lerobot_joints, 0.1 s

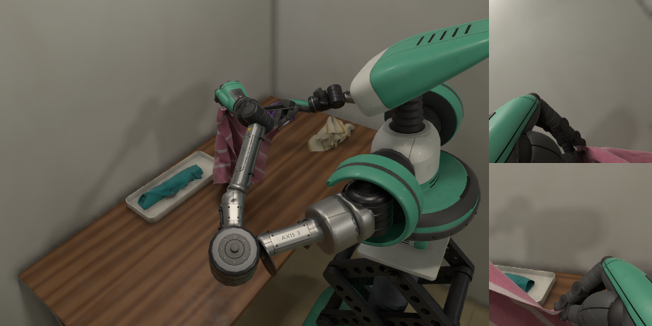R joints 11 66 -9 135 42 -43 74, 495 -167 972, 31 61 -73, 95 -18 25, 0, tips 15 45 125, 26 47 125, 6 49 126, -10 43 56, -22 42 51. L joints 88 60 -60 132 43 -50 54, 517 60 1163, 58 -34 -74, -63 38 -68, 0, tips 13 -35 125, 25 -47 125, 7 -47 125, -10 -43 56, -22 -42 51. Torso joints 222. Base. Camera -70 814 1708, 46 -63 -62, -83 -56 -4
{"right_j1.pos": 11.2, "right_j2.pos": 65.9, "right_j3.pos": -8.7, "right_j4.pos": 134.9, "right_j5.pos": 41.8, "right_j6.pos": -43.1, "right_j7.pos": 74.1, "right_grip.pos": 0, "right_thumb_x.pos": 15.2, "right_thumb_y.pos": 44.6, "right_thumb_z.pos": 125.1, "right_index_x.pos": 26.0, "right_index_y.pos": 46.6, "right_index_z.pos": 124.5, "right_middle_x.pos": 5.9, "right_middle_y.pos": 49.2, "right_middle_z.pos": 126.4, "right_ring_x.pos": -10.0, "right_ring_y.pos": 42.9, "right_ring_z.pos": 56.0, "right_little_x.pos": -21.8, "right_little_y.pos": 41.8, "right_little_z.pos": 51.1, "left_j1.pos": 88.4, "left_j2.pos": 60.4, "left_j3.pos": -60.0, "left_j4.pos": 131.5, "left_j5.pos": 43.2, "left_j6.pos": -49.9, "left_j7.pos": 53.7, "left_grip.pos": 0, "left_thumb_x.pos": 13.3, "left_thumb_y.pos": -34.9, "left_thumb_z.pos": 125.1, "left_index_x.pos": 24.6, "left_index_y.pos": -47.1, "left_index_z.pos": 124.7, "left_middle_x.pos": 6.9, "left_middle_y.pos": -47.0, "left_middle_z.pos": 124.9, "left_ring_x.pos": -10.0, "left_ring_y.pos": -43.0, "left_ring_z.pos": 55.8, "left_little_x.pos": -21.7, "left_little_y.pos": -41.6, "left_little_z.pos": 51.1, "t1.pos": 222.2, "forward.pos": 0.0, "left.pos": 0.0, "turn_left.pos": 0.0}

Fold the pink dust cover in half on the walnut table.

{"right_j1.pos": 14.3, "right_j2.pos": 67.4, "right_j3.pos": -8.6, "right_j4.pos": 136.9, "right_j5.pos": 38.7, "right_j6.pos": -46.6, "right_j7.pos": 72.5, "right_grip.pos": 0, "right_thumb_x.pos": 18.8, "right_thumb_y.pos": 76.0, "right_thumb_z.pos": 109.9, "right_index_x.pos": 18.6, "right_index_y.pos": 34.9, "right_index_z.pos": 119.0, "right_middle_x.pos": 4.7, "right_middle_y.pos": 33.6, "right_middle_z.pos": 117.3, "right_ring_x.pos": -10.3, "right_ring_y.pos": 42.4, "right_ring_z.pos": 56.2, "right_little_x.pos": -21.2, "right_little_y.pos": 41.1, "right_little_z.pos": 51.3, "left_j1.pos": 87.2, "left_j2.pos": 63.2, "left_j3.pos": -59.5, "left_j4.pos": 133.0, "left_j5.pos": 42.5, "left_j6.pos": -50.2, "left_j7.pos": 54.7, "left_grip.pos": 0, "left_thumb_x.pos": 18.4, "left_thumb_y.pos": -67.3, "left_thumb_z.pos": 111.0, "left_index_x.pos": 19.4, "left_index_y.pos": -34.2, "left_index_z.pos": 118.4, "left_middle_x.pos": 3.9, "left_middle_y.pos": -33.6, "left_middle_z.pos": 116.7, "left_ring_x.pos": -9.9, "left_ring_y.pos": -42.6, "left_ring_z.pos": 55.8, "left_little_x.pos": -21.0, "left_little_y.pos": -40.7, "left_little_z.pos": 51.8, "t1.pos": 222.2, "forward.pos": -0.1, "left.pos": 0.0, "turn_left.pos": 0.0}
